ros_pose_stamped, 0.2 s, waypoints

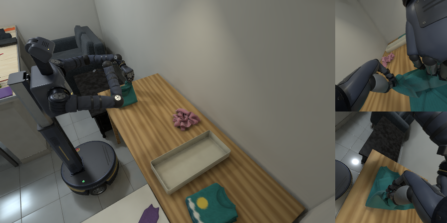R 430 86 994, 2 -29 -96, 18 94 -28, 0, tips 14 41 124, 22 51 126, 2 50 125, -13 47 122, -28 49 109. L 574 96 993, 3 -35 -94, -33 88 -34, 0, tips 15 -38 125, 21 -51 126, 9 -51 126, -13 -47 121, -28 -49 109. Base. Camera 265 -1228 1896, 33 64 -69, 89 -46 0
right_pose: {position: {x: 0.4297, y: 0.0865, z: 0.9943}, orientation: {x: 0.087, y: 0.986, z: -0.143, w: 0.022}}
right_gripper: {position: 0.0000}
right_thumb: {thumb_x: 0.0138, thumb_y: 0.0406, thumb_z: 0.1239}
right_index: {index_x: 0.0219, index_y: 0.0507, index_z: 0.1258}
right_middle: {middle_x: 0.0023, middle_y: 0.0501, middle_z: 0.1249}
right_ring: {ring_x: -0.0125, ring_y: 0.0474, ring_z: 0.1219}
right_little: {little_x: -0.0278, little_y: 0.0490, little_z: 0.1092}
left_pose: {position: {x: 0.5744, y: 0.0963, z: 0.9934}, orientation: {x: 0.167, y: -0.970, z: 0.177, w: 0.016}}
left_gripper: {position: 0.0000}
left_thumb: {thumb_x: 0.0151, thumb_y: -0.0380, thumb_z: 0.1253}
left_index: {index_x: 0.0215, index_y: -0.0512, index_z: 0.1259}
left_middle: {middle_x: 0.0087, middle_y: -0.0512, middle_z: 0.1264}
left_ring: {ring_x: -0.0126, ring_y: -0.0472, ring_z: 0.1214}
left_little: {little_x: -0.0276, little_y: -0.0488, little_z: 0.1094}
base: {forward: 0.0000, left: 0.0000, turn_left: 0.000}

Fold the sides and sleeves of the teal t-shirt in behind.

right_pose: {position: {x: 0.4280, y: 0.1066, z: 0.9852}, orientation: {x: 0.087, y: 0.985, z: -0.148, w: 0.025}}
right_thumb: {thumb_x: 0.0208, thumb_y: 0.0773, thumb_z: 0.1032}
right_index: {index_x: 0.0182, index_y: 0.0282, index_z: 0.1146}
right_middle: {middle_x: 0.0047, middle_y: 0.0401, middle_z: 0.1192}
right_ring: {ring_x: -0.0125, ring_y: 0.0475, ring_z: 0.1218}
right_little: {little_x: -0.0277, little_y: 0.0492, little_z: 0.1092}
left_pose: {position: {x: 0.5735, y: 0.1181, z: 0.9833}, orientation: {x: 0.168, y: -0.968, z: 0.184, w: 0.018}}
left_gripper: {position: 0.0001}
left_thumb: {thumb_x: 0.0208, thumb_y: -0.0804, thumb_z: 0.1021}
left_index: {index_x: 0.0184, index_y: -0.0270, index_z: 0.1141}
left_middle: {middle_x: 0.0046, middle_y: -0.0383, middle_z: 0.1193}
left_ring: {ring_x: -0.0125, ring_y: -0.0474, ring_z: 0.1211}
left_little: {little_x: -0.0278, little_y: -0.0493, little_z: 0.1094}
